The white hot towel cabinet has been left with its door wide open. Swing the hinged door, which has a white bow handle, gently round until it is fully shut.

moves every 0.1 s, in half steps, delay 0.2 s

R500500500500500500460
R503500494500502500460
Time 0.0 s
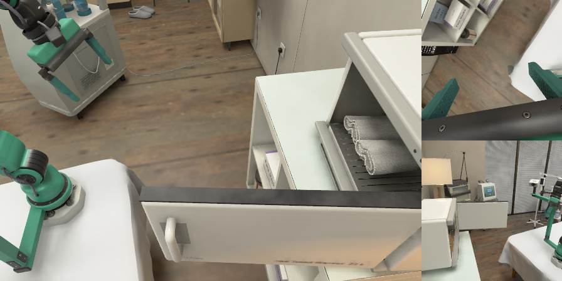C548 R426603390536593506449525417110

R505498485501506499460
R513496467500514497460
R520494446500522494460
R530492420500532492460
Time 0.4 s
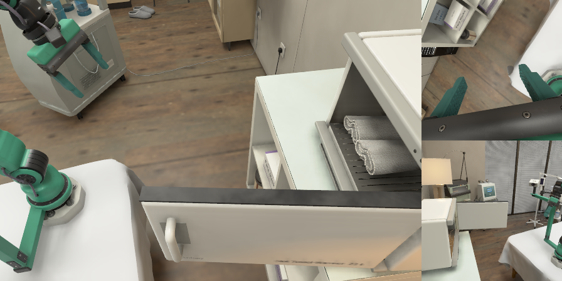C548 R426603389536593506448525418072

R538492400499540490460
R543490381500546489460
R547490369499546487471
R548488360496546487500
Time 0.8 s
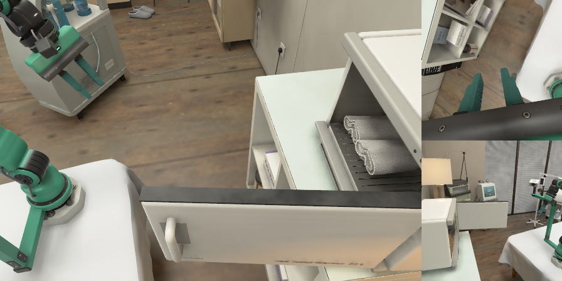C548 R431602377541591500436528429018

R549488356496544487500
R549488356496540487500
R549488356495538486500
R549488356493534487500
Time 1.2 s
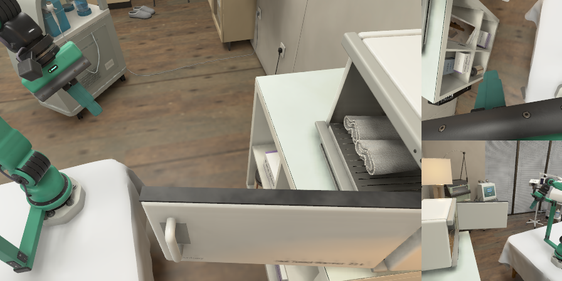C548 R439600357545588488422532446000

R549488353493532487500
R551488355493530487500
R549488356493528487500
R548488357492524488500
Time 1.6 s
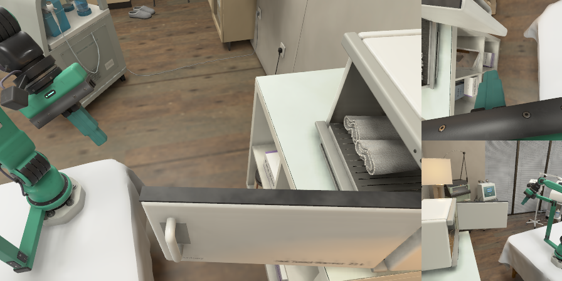C548 R447598335548585477416537461000

R548488357492522488500
R546490364492520488500
R543490376492518488500
R533492401492514491500
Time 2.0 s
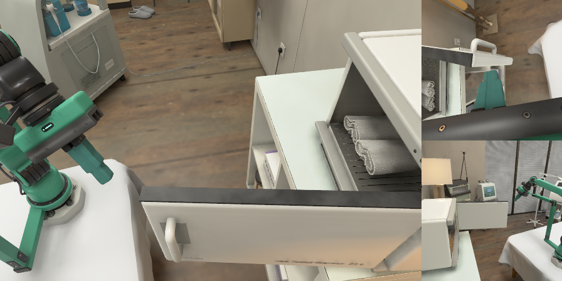C548 R455596313549581467413541471000

R525494427
R513496455496504496500
R508498476
R502498490499502499500
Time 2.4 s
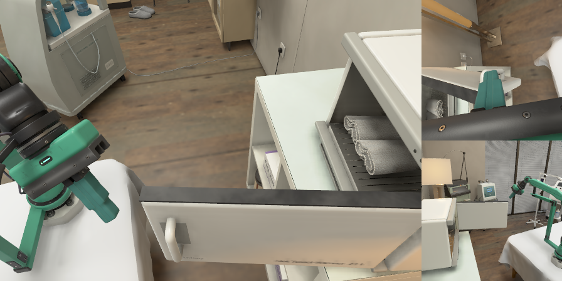C548 R461595297550577461413544476000

hold
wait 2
R508506500500498500500
R520512498
R541524497500496500500
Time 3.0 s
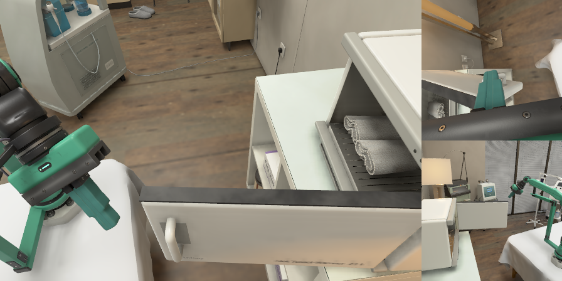C548 R461594295550577460414544477000

R561534495500494500500
R578542499500490500500
R588548503500488500500
R582544514500488500500
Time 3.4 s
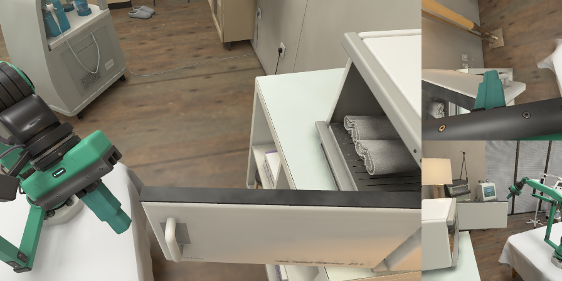C548 R466597295551577461414544475000

R568536527500488500500
R544522538499488499500
R525512548499490499500
R511504553499490499500
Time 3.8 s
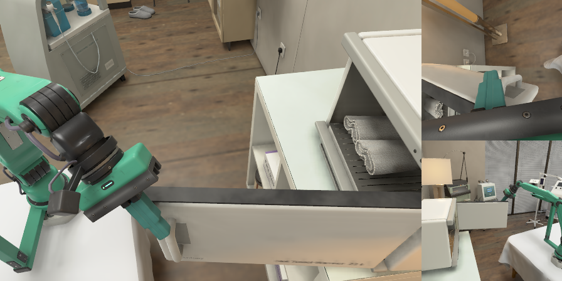C548 R479605296553577464416544470000

R506502560500490500500
R506500565500488500500
R507500575500486500500
R512500590499484499500
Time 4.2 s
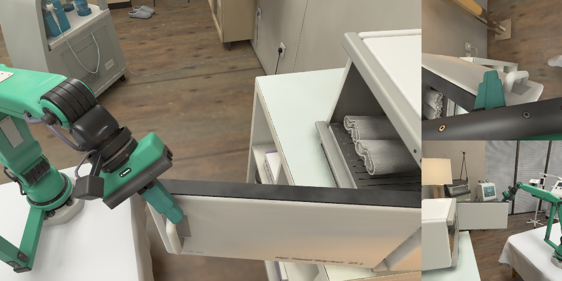C548 R482606304555576467418544464000

R517500604500480497500
R525500616499478496500
R535500623497474494500
R546500623499474493500
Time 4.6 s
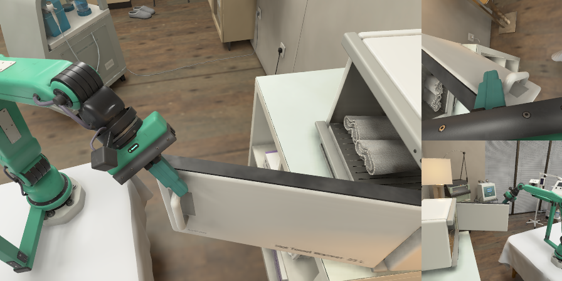C548 R484606317559576472421545457000

R558500621497472491500
R571500614499474490500
R581500611498474489500
R592500603498476486500
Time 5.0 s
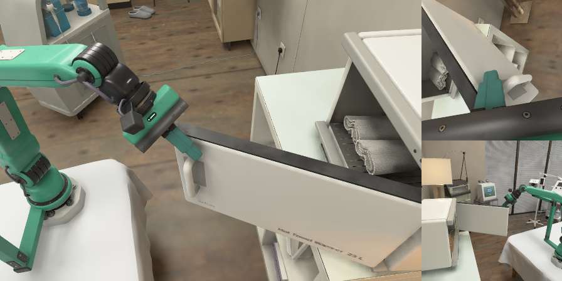C548 R490606336565573479430547446000

R600500596496478484500
R606504585498482483500
R610506578498484480500
R615512571499486479500
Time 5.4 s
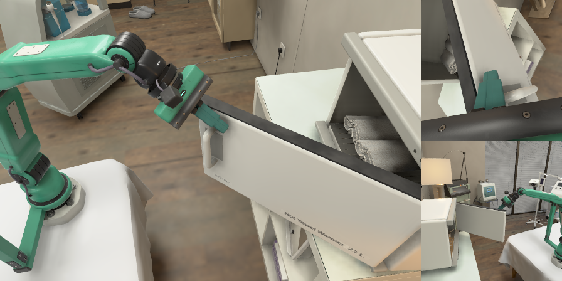C548 R504606352572568487441550437000

R616516564498486477500
R620522555498488474500
R621526551498490472500
R622536543498492469500
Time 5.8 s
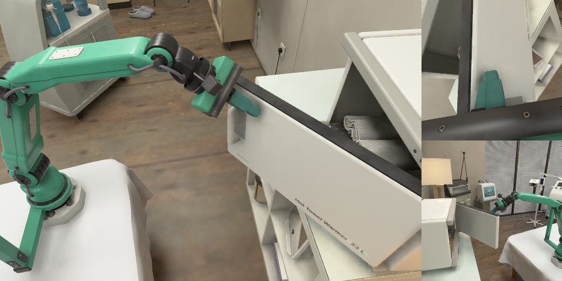C548 R522608364579560493452555432000

R619544540498494469500
R611552534498494469500
R602556531500494470500
R591556527498496472500
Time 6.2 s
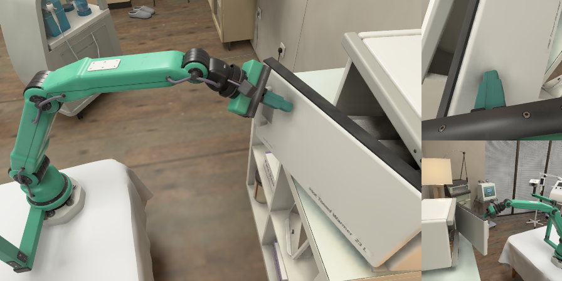C548 R542613371588547497465561429000

R583554524500496473500
R573550520501498475500
R566546515501498477500
R558540512499498479500
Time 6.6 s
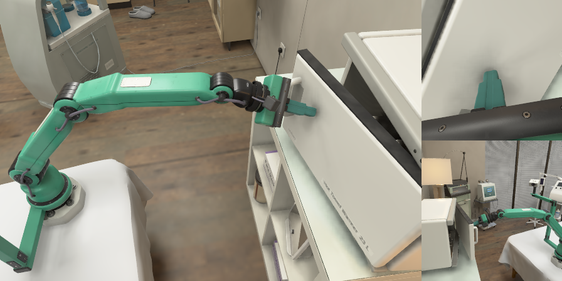C548 R557621376594533499477565428000

R552536509499498482500
R545530507499498484500
R538526506501500486500
R531522504500500489500
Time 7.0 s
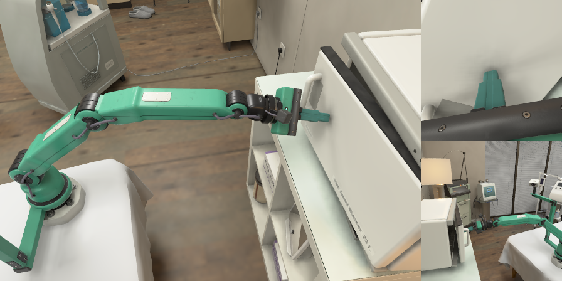C548 R567628378598521500485567428000

R525518504499500490500
hold
hold
hold
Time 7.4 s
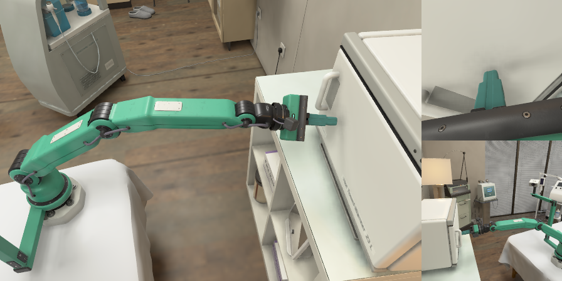C548 R573632379599515500490568428000

R500500500501500499500
hold
hold
hold
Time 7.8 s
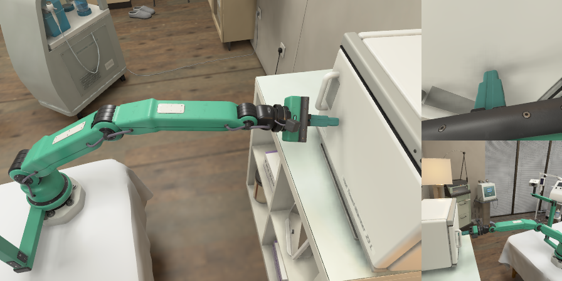C548 R574633379599513501491568427000

R494500500500500503500
R486500499500500508500
R472498499499500517500
R459498500501500524540
R445494499499500531540
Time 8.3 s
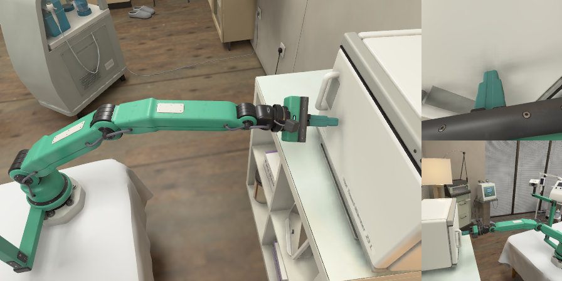C548 R573633379599514501491568428000

R432496500500500538540
R424494500498500542540
R419494498501500545540
R419494498500500547540
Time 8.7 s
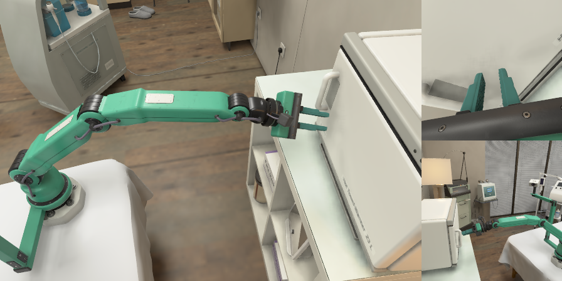C548 R565632379596529500480566427034

R419496498500500547537
R419496498500500547500
R421494500500500544500
R428494499500500541500
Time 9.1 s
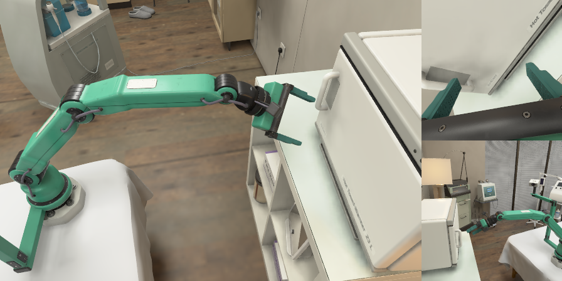C548 R552631379586552500465559427110

R436494499500500535500
R453498500500500527500
R467498500501500518500
hold
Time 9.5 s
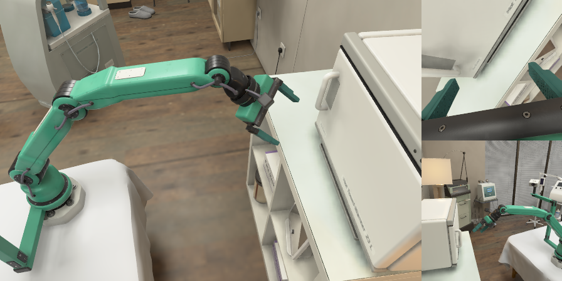C548 R540631379572570500452549427110

hold
hold
R500500500
hold
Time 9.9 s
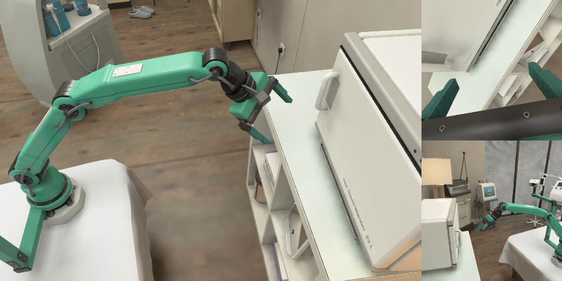C548 R536630379566575500448545427110

hold
hold
hold
hold
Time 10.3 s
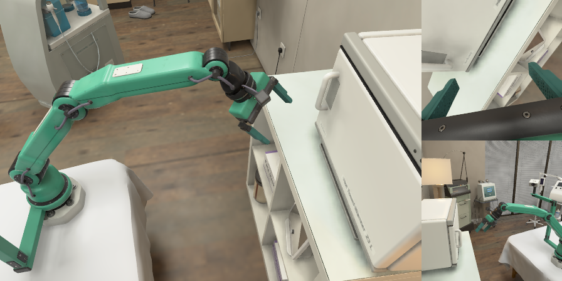C548 R536630379566575500448545427110

hold
hold
hold
hold
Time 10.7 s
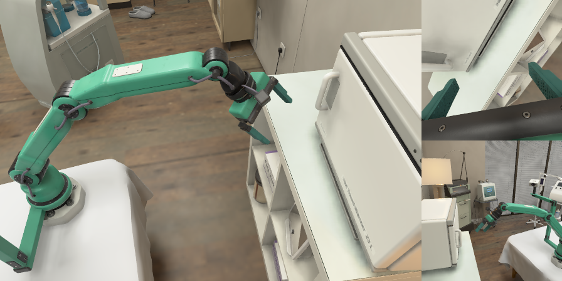C548 R536630379566575500448545427110

done
